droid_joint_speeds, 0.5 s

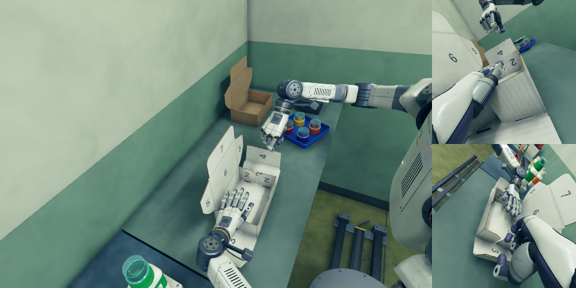R joints 43 52 -41 107 91 -76 -42, 480 -190 933, 1 2 -100, 14 99 2, 13, tips 17 27 106, 17 68 108, 6 43 74, -10 41 66, -21 39 60. L joints 29 33 -44 78 113 -58 -75, 503 74 792, -7 -53 -84, -20 83 -51, 28, tips 54 -105 73, 26 -141 100, 4 -154 102, -18 -145 97, -40 -124 81. Torso joints 701. Base. Camera 283 508 1564, 43 -64 -64, -87 -49 -9

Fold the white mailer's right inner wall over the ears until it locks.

[-0.55, 0.19, 0.46, -0.26, 0.78, 0.28, -0.82, 0.86, 0.000, 0.000, 0.000, 0.000, 0.000, 0.000, 0.000, 0.000, 0.000, 0.000, 0.000, 0.000, 0.000, 0.000, 0.000, 0.00, 0.00, 0.00, 0.00, 0.00, 0.00, 0.00, 0.68, 0.001, 0.002, 0.001, 0.000, 0.000, 0.000, 0.000, 0.000, 0.000, 0.000, 0.000, 0.000, 0.000, 0.003, 0.007, 0.000, 0.000, 0.000, 0.000]
